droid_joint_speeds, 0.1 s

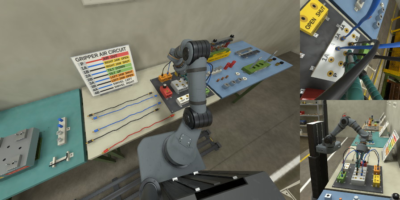R joints 47 -45 35 96 -63 66 8, 563 -306 112, 1 -59 -81, 0 -81 59, 11. Torso joints 736. Base. Head -13 55. Camera 10 153 709, 56 -13 -82, -22 -98 0

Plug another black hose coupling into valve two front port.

[0.01, 0.00, 0.09, 0.00, -0.02, -0.08, 0.10, 1.00, 0.000, 0.000, 0.000, 0.00, 0.00, 0.00]
